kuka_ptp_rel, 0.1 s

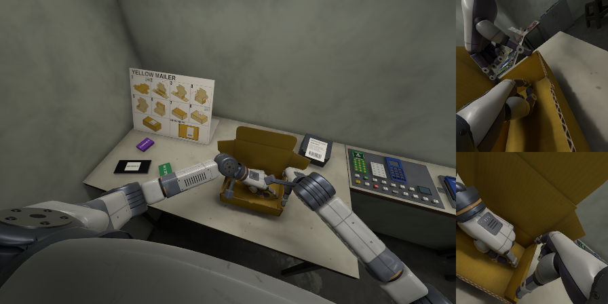R joints 23 29 -51 120 11 -85 54, 459 -80 945, -2 6 -100, 100 7 -2, 72, tips 14 -11 123, 16 108 123, 6 44 74, -10 40 66, -22 39 59. L joints 26 26 -53 90 71 -48 -48, 457 -6 855, 4 -22 -97, -18 96 -23, 0, tips 32 -78 94, 29 -110 121, 5 -40 64, -10 -38 59, -22 -37 54. Torso joints 829. Head 18 52. Camera 117 24 1533, 59 19 -79, 31 -95 0

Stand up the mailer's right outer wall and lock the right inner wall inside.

R: PTP_REL {A1 0.16, A2 -0.16, A3 0.04, A4 0.48, A5 0.04, A6 -0.71, A7 -0.01}
R: GRIP(68.4)
R: SET_thumb({thumb_x 2.6, thumb_y -0.3, thumb_z 0.5})
L: PTP_REL {A1 -0.05, A2 0.07, A3 0.01, A4 0.10, A5 0.00, A6 0.03, A7 0.00}
L: GRIP(0.4)
